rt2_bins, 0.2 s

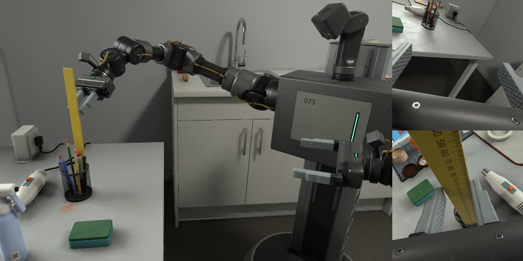R 637 -560 270, 82 24 -52, 28 -96 -1, 33. L 420 28 226, 24 -97 -7, -95 -25 21, 110. Camera 1045 213 528, -72 -58 -37, -63 77 2

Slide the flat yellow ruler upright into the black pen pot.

0 127 128 115 128 128 128 254 128 128 128 128 128 128 0
